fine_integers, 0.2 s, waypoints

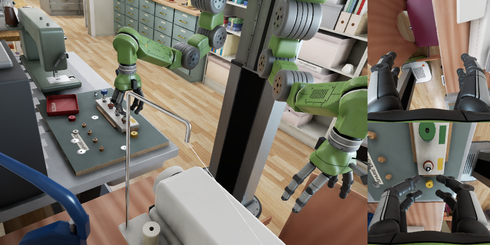R 469 -132 113, 0 6 -100, -100 2 0, 30, tips 18 -23 147, 18 23 147, -18 23 147, -18 -23 147. L 332 527 182, 0 0 -100, 96 -28 0, 126, tips 18 74 147, 18 -74 147, -18 -74 147, -18 74 147. Base. Camera 904 660 625, -58 -63 -52, -78 61 12
46934,-13156,11256,-21742,22103,646,2985,1846,-2266,14684,1842,2319,14681,-1842,2289,14659,-1842,-2271,14655,33235,52662,18172,25078,18905,15,12610,1842,7400,14657,1842,-7408,14654,-1842,-7408,14654,-1842,7408,14653,0,0,0

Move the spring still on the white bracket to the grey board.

46924,-14263,10102,-21893,22258,357,2953,1846,-2251,14681,1842,2298,14679,-1842,2300,14654,-1842,-2280,14698,33253,52672,18087,25086,18908,4,12610,1842,7401,14657,1842,-7409,14653,-1842,-7408,14653,-1842,7408,14653,18,0,0
